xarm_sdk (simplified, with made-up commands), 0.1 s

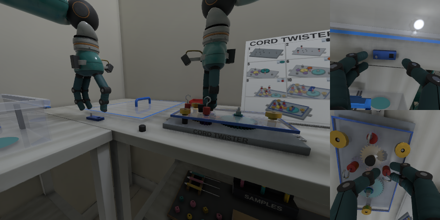R 512 84 55, 3 0 -100, 98 22 3, 17, tips 0 -17 145, 12 17 147, -12 16 147. L 377 397 44, -1 0 -100, 5 -100 0, 65, tips 0 41 146, 12 -40 147, -12 -40 147. Base. Head 28 12. Camera 169 44 104, 86 46 -21, 47 -88 0
right.set_servo_cartesian([511.7, 84.4, 55.0, 178.5, 0.4, 102.5])
right.set_gripper_position(113)
right.move_thumb(0.0, -17.3, 145.5)
right.move_index(11.5, 16.9, 146.5)
right.move_middle(-11.5, 16.0, 146.5)
left.set_servo_cartesian([377.3, 397.2, 44.1, 179.8, 0.4, 3.0])
left.set_gripper_position(436)
left.move_thumb(0.0, 41.5, 145.7)
left.move_index(11.5, -40.1, 146.7)
left.move_middle(-11.5, -40.3, 146.6)
base.move(0.0, 0.0, 0.0)
head.move(28.0, 11.9)

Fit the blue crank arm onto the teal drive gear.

right.set_gripper_position(99)
right.move_thumb(0.0, -14.8, 145.5)
right.move_index(11.5, 14.2, 146.4)
right.move_middle(-11.5, 13.6, 146.5)
left.set_servo_cartesian([377.3, 397.1, 39.0, 179.8, 0.4, 3.0])
left.set_gripper_position(437)
left.move_thumb(0.0, 41.1, 145.7)
left.move_index(11.5, -39.7, 146.7)
left.move_middle(-11.5, -40.7, 146.6)
base.move(0.1, -0.2, 0.0)
